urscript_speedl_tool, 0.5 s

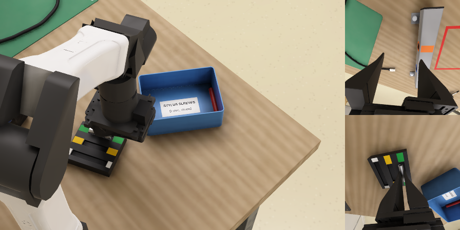R -118 845 517, -1 100 0, 34 1 94, 8. L -460 758 881, 2 100 -3, -87 4 49, 75. Camera 1681, 1 84 54, 100 -1 0

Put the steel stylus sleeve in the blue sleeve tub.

speedl(in_tool([-0.082, 0.110, -0.121, -0.03, 0.00, -0.02]), a=5) # right
rq_move(255) # right
speedl(in_tool([0.000, 0.000, 0.000, 0.00, 0.00, 0.00]), a=5) # left
rq_move(0) # left
